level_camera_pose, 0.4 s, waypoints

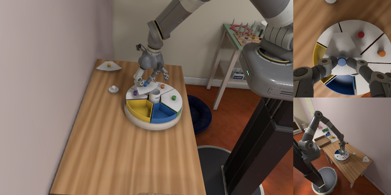R 51 635 865, -10 99 11, 79 1 61, 18, tips 0 -22 175, 30 109 169, 0 19 178, -30 109 169. Camera 812, 6 65 76, 100 -9 0
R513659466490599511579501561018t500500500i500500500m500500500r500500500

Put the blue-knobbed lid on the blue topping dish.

R534661442496599514596500526002t500502499m500494498r500501500
